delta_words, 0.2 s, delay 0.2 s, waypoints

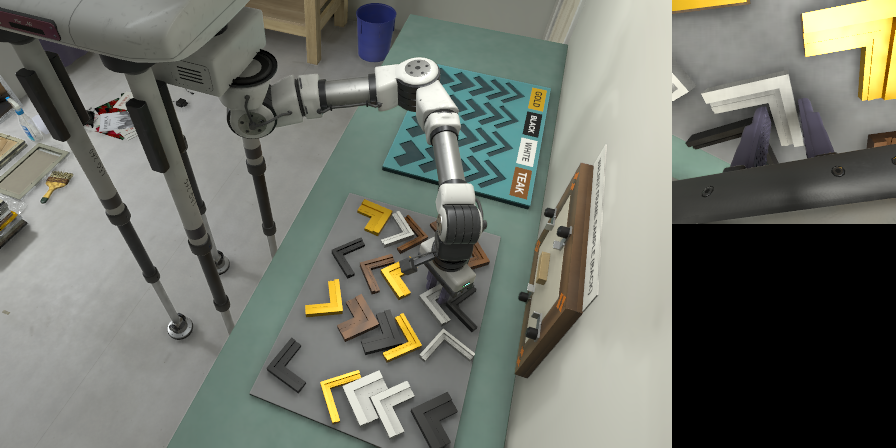R 211 872 509, 0 100 0, -51 0 86, 29. Base. Camera 896, 0 79 62, 100 0 0

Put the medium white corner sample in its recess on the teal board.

R right 0 cw 1 close 17 B500500500
